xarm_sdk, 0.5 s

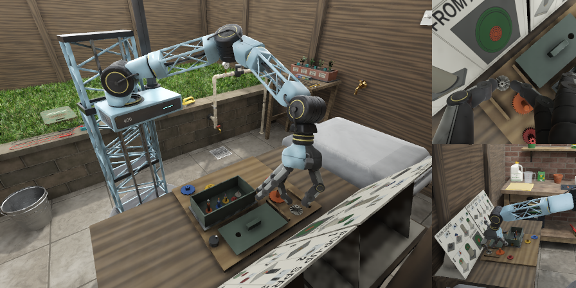R 872 156 921, 23 -30 -92, -82 -57 -2, 25, tips 0 -26 176, 30 118 163, 0 23 178, -30 118 163. Camera 1068 -360 1434, -63 57 -52, 69 73 -3
arm.set_servo_cartesian([871.8, 156.5, 921.1, -178.7, -22.3, -55.7])
arm.set_gripper_position(140)
arm.move_thumb(0.0, -25.5, 176.3)
arm.move_index(30.3, 117.9, 162.9)
arm.move_middle(0.0, 22.9, 178.3)
arm.move_ring(-30.3, 117.6, 163.1)

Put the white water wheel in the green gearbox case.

arm.set_servo_cartesian([872.0, 156.0, 902.7, -178.7, -22.3, -55.7])
arm.set_gripper_position(139)
arm.move_thumb(0.0, -25.4, 176.4)
arm.move_index(30.3, 124.6, 157.3)
arm.move_middle(0.0, 23.3, 177.6)
arm.move_ring(-30.3, 121.3, 159.5)
